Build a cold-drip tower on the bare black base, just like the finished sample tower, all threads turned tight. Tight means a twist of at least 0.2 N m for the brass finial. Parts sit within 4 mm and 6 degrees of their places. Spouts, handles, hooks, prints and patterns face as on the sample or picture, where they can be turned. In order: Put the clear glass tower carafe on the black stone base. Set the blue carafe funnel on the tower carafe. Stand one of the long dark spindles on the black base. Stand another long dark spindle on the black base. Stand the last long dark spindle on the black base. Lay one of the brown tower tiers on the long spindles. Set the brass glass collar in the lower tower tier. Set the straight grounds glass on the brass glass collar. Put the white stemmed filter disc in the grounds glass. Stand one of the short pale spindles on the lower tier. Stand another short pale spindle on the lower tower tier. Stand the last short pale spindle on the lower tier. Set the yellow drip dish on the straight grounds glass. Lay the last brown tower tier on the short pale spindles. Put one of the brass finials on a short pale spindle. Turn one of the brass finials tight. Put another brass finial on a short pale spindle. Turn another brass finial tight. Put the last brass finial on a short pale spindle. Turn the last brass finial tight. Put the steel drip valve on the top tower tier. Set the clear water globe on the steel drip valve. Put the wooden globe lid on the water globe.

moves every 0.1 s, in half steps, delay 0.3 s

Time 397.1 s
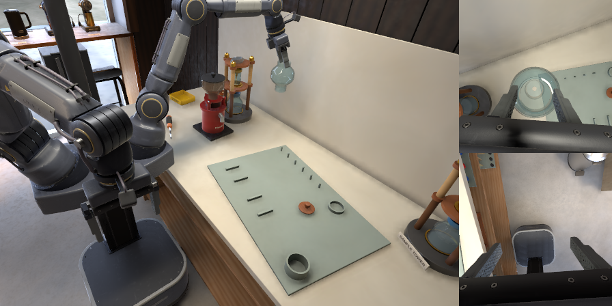C536 R448619341500600500420500440110e381541377 L555593534538592508521500402055e466538489

L437472595501478498500
L436472592501478498500
L435472594500476500500
L436474592500476500500
L439476591503478499500
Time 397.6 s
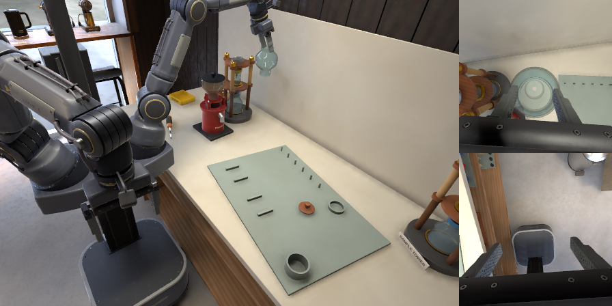C536 R448619341500600500420500440110e381541377 L539585559536592516541500409055e466539491

L438478593503478499500e515526550
L437482598501476498500
L437488598501476498500
L441506595503476499500
L449520584503478499500
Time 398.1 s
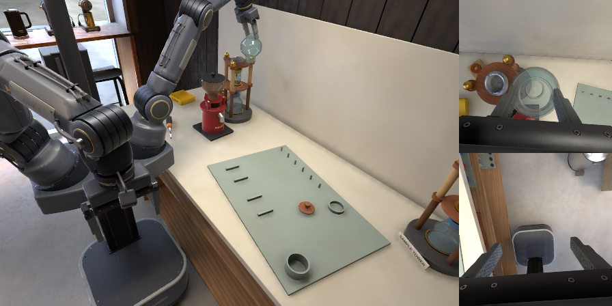C536 R448619341500600500420500440110e381541376 L523579583532592524560500420055e471546503

L468516553500486500500
L485504519
L497498501
hold
hold
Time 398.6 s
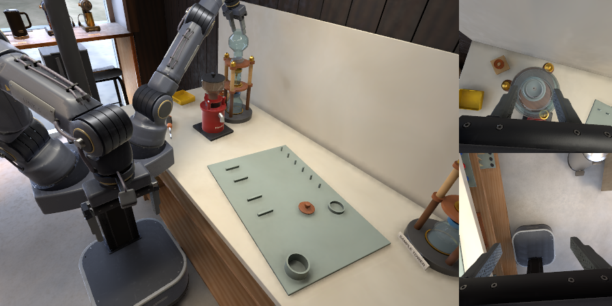C536 R448619341500600500420500440110e381541376 L512582603528592529573500431055e472555516

L496498500499500502500
L494500498495500504500
L494506498
L497514498
L497516498
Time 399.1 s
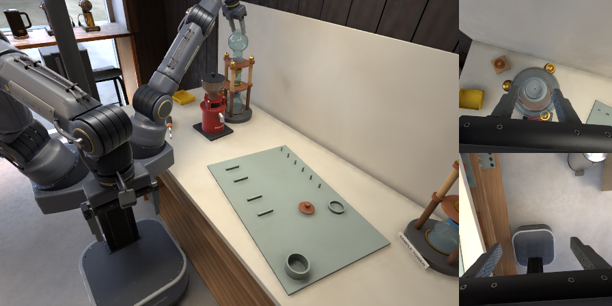C536 R448619341500600500420500440110e381541377 L512582603527592529573500431055e472556518

L497514498
L496508500
L494504498
L493504500
hold
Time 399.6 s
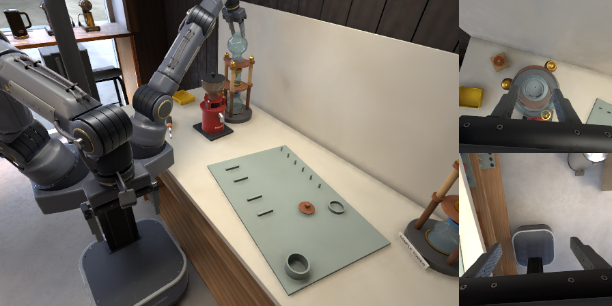C536 R448619341500600500420500440110e381541377 L512585603526592528572500431055e472555516

hold
L494504501
hold
hold
L497500501
L500496500
